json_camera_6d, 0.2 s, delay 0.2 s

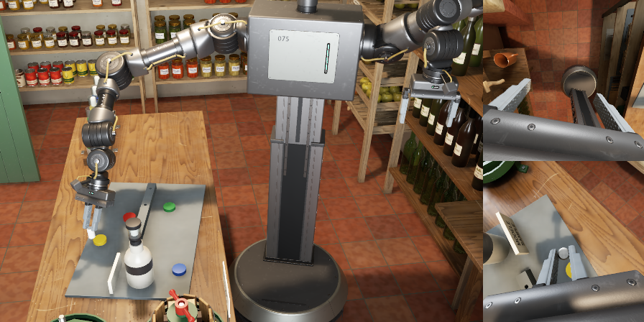R -466 200 1633, -19 98 10, -93 -21 30, 20. L 489 -110 1404, -1 83 55, -99 -9 12, 110. Base. Camera 1187, 1 -83 -55
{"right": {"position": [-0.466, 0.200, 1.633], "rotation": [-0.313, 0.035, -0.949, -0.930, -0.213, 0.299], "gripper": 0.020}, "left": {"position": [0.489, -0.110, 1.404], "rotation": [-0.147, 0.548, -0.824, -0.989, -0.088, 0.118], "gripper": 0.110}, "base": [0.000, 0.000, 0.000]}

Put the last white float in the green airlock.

{"right": {"position": [-0.488, 0.123, 1.704], "rotation": [-0.319, 0.036, -0.947, -0.929, -0.210, 0.305], "gripper": 0.014}, "left": {"position": [0.489, -0.110, 1.405], "rotation": [-0.147, 0.547, -0.824, -0.989, -0.087, 0.119], "gripper": 0.110}, "base": [0.000, 0.000, 0.000]}
